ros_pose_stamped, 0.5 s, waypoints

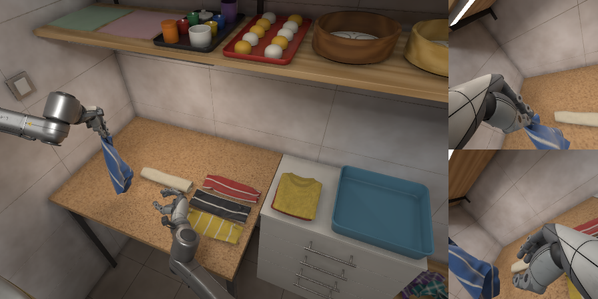R 558 62 1004, 11 96 -27, 99 -12 0, 29, tips 15 28 134, 26 73 136, 7 73 135, -11 43 71. L 619 298 1193, 7 -2 -100, -82 -57 -5, 0, tips 17 -44 134, 28 -52 135, 7 -59 133, -11 -47 60. Base. Camera 136 -431 1806, 64 33 -69, 41 -91 -5
right_pose: {position: {x: 0.5585, y: 0.0622, z: 1.0036}, orientation: {x: -0.594, y: -0.530, z: -0.452, w: 0.402}}
right_gripper: {position: 0.0294}
right_thumb: {thumb_x: 0.0148, thumb_y: 0.0278, thumb_z: 0.1344}
right_index: {index_x: 0.0255, index_y: 0.0733, index_z: 0.1356}
right_middle: {middle_x: 0.0068, middle_y: 0.0734, middle_z: 0.1352}
right_ring: {ring_x: -0.0110, ring_y: 0.0433, ring_z: 0.0711}
left_pose: {position: {x: 0.6192, y: 0.2980, z: 1.1933}, orientation: {x: -0.887, y: 0.461, z: -0.035, w: 0.009}}
left_gripper: {position: 0.0000}
left_thumb: {thumb_x: 0.0175, thumb_y: -0.0442, thumb_z: 0.1345}
left_index: {index_x: 0.0277, index_y: -0.0522, index_z: 0.1350}
left_middle: {middle_x: 0.0067, middle_y: -0.0585, middle_z: 0.1332}
left_ring: {ring_x: -0.0107, ring_y: -0.0468, ring_z: 0.0604}
base: {forward: 0.0000, left: 0.0000, turn_left: 0.000}

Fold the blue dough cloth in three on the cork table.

right_pose: {position: {x: 0.5587, y: 0.0630, z: 1.0014}, orientation: {x: -0.595, y: -0.530, z: -0.452, w: 0.401}}
right_gripper: {position: 0.0298}
right_thumb: {thumb_x: 0.0144, thumb_y: 0.0270, thumb_z: 0.1345}
right_index: {index_x: 0.0259, index_y: 0.0733, index_z: 0.1359}
right_ring: {ring_x: -0.0107, ring_y: 0.0435, ring_z: 0.0707}
left_pose: {position: {x: 0.6184, y: 0.2951, z: 1.1943}, orientation: {x: -0.886, y: 0.463, z: -0.034, w: 0.008}}
left_thumb: {thumb_x: 0.0194, thumb_y: -0.0619, thumb_z: 0.1282}
left_index: {index_x: 0.0233, index_y: -0.0432, index_z: 0.1310}
left_middle: {middle_x: 0.0063, middle_y: -0.0561, middle_z: 0.1319}
left_ring: {ring_x: -0.0106, ring_y: -0.0469, ring_z: 0.0604}
base: {forward: -0.0001, left: 0.0000, turn_left: 0.000}
